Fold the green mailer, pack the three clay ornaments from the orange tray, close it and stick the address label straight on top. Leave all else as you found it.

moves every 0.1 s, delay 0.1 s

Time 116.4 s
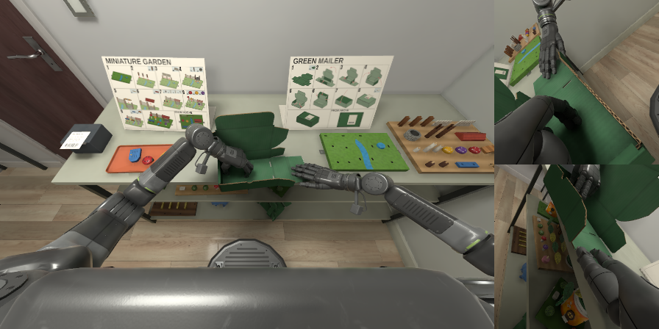C558 R562660317484598512419480555032t556604574i525645595m503657597r481646596l460622585e623592236 L485647328500600500400500504057t514489624i524417625m506416625r490459562l478460556e408616279 E500555

R501507495
R501507494497499497500i503494506m503489512 Lr500500501
R500508488496501497500i503494506m503487513 L498504501500502500500i500498500
R499508483496503496500i503494506m503487513r502494507 L498503502500505501500l500501501
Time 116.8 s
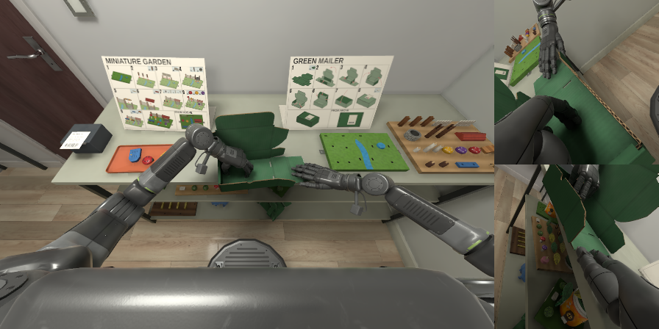C558 R561660317484598513420479556031t556604574i526644596m504656599r482645597l460622585e623592235 L485647328501600500400501505058t514489624i524416625m506416625r490459564l479460558e408616279 E500555

R498508480496505496500m503487513 L498503502500506501500r500500501
R497509478496505496500m503487513r502494506 L497503503499506500500
R496509478496505497500m503486513 L497503504499506500500t499502500
R496509480495504497500r502495505 L498503504500506501500
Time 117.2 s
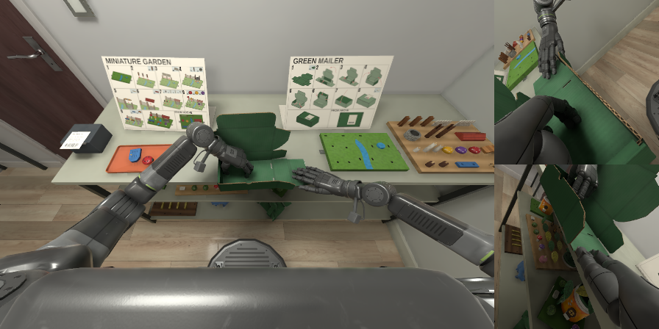C558 R560660311485598515425479563030t556604574i527643597m504655600r482644598l460622585e626587231 L485647329501600500401501513059t516489624i524415625m506415625r490459565l479461559e409614282 E500555

R498508485495502496500m503486513 L498503502500504501500
Ri503495505m503486514
hold
Rr502496504
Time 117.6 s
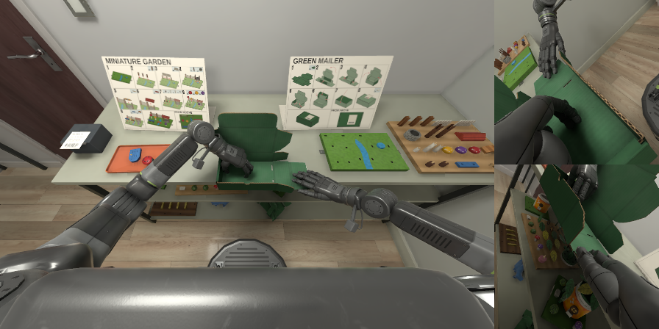C558 R559660308485598515429479567029t556604574i527642598m504654601r482644598l460622585e626585230 L485647329501600500402501518061t515491624i524415625m506415625r490459565l479461559e410614282 E500555

Ri502496505 L498502501
L499498498500496500500
Ri502496504 L499494495500492500500
Ri502497504m503485514r502497503 L500497493500489500500i500499500m500499500r500500501l500500501
